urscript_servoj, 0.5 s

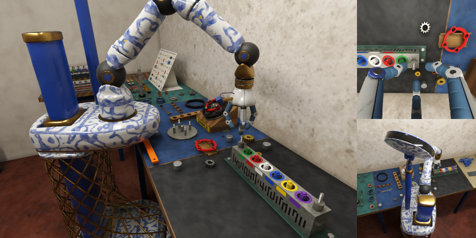R joints 0 38 -24 94 18 52 -111, 534 -151 162, 0 0 -100, 17 98 0, 44, tips 0 -31 147, 26 15 146, -26 15 146. Torso joints 578. Base. Camera 316 -828 509, 0 91 -41, 100 -1 -4
servoj([0.0056, 0.6563, -0.4176, 1.6441, 0.3127, 0.9091, -1.9372])
rq_move(175)
set_thumb([0.000, -0.031, 0.147])
set_index([0.026, 0.015, 0.146])
set_middle([-0.026, 0.015, 0.146])
set_torso([0.578])
set_base([0.000, 0.000, 0.0000])

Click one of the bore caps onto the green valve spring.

servoj([-0.2731, 0.4743, -0.4097, 1.9960, 0.2721, 0.7285, -1.6991])
rq_move(174)
set_middle([-0.027, 0.015, 0.146])
set_base([0.000, 0.000, 0.0001])
